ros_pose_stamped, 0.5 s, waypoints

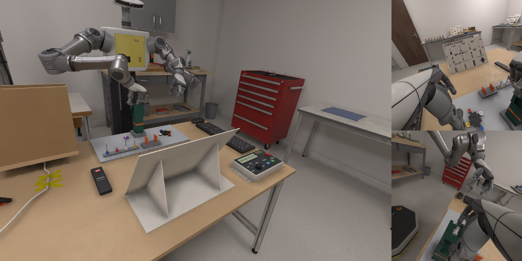R 563 -130 208, -22 1 -97, 1 100 1, 34, tips 14 16 125, 16 85 126, 7 47 80, -11 44 71. L 596 80 244, 0 -41 -91, -100 0 0, 22, tips 15 -24 122, 17 -78 123, 7 -47 80, -11 -44 71. Base. Camera 1585 -525 557, -70 58 -42, 60 80 10
right_pose: {position: {x: 0.5634, y: -0.1300, z: 0.2082}, orientation: {x: -0.007, y: -0.994, z: -0.005, w: 0.112}}
right_gripper: {position: 0.0336}
right_thumb: {thumb_x: 0.0138, thumb_y: 0.0162, thumb_z: 0.1248}
right_index: {index_x: 0.0159, index_y: 0.0853, index_z: 0.1256}
right_middle: {middle_x: 0.0067, middle_y: 0.0467, middle_z: 0.0800}
right_ring: {ring_x: -0.0108, ring_y: 0.0435, ring_z: 0.0710}
left_pose: {position: {x: 0.5958, y: 0.0796, z: 0.2441}, orientation: {x: 0.692, y: -0.691, z: 0.146, w: 0.149}}
left_gripper: {position: 0.0222}
left_thumb: {thumb_x: 0.0153, thumb_y: -0.0238, thumb_z: 0.1220}
left_index: {index_x: 0.0169, index_y: -0.0778, index_z: 0.1232}
left_middle: {middle_x: 0.0069, middle_y: -0.0467, middle_z: 0.0798}
left_ring: {ring_x: -0.0107, ring_y: -0.0436, ring_z: 0.0712}
base: {forward: 0.0000, left: 0.0000, turn_left: 0.000}

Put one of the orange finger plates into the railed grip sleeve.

right_pose: {position: {x: 0.5765, y: -0.1301, z: 0.2337}, orientation: {x: -0.007, y: -0.994, z: -0.005, w: 0.112}}
right_thumb: {thumb_x: 0.0136, thumb_y: 0.0161, thumb_z: 0.1249}
right_index: {index_x: 0.0159, index_y: 0.0858, index_z: 0.1256}
right_middle: {middle_x: 0.0067, middle_y: 0.0468, middle_z: 0.0801}
right_ring: {ring_x: -0.0108, ring_y: 0.0430, ring_z: 0.0703}
left_pose: {position: {x: 0.5958, y: 0.0798, z: 0.2440}, orientation: {x: 0.692, y: -0.691, z: 0.146, w: 0.149}}
left_gripper: {position: 0.0221}
left_thumb: {thumb_x: 0.0157, thumb_y: -0.0241, thumb_z: 0.1221}
left_index: {index_x: 0.0165, index_y: -0.0778, index_z: 0.1232}
left_middle: {middle_x: 0.0069, middle_y: -0.0467, middle_z: 0.0799}
left_ring: {ring_x: -0.0107, ring_y: -0.0436, ring_z: 0.0713}
base: {forward: 0.0000, left: 0.0001, turn_left: 0.000}
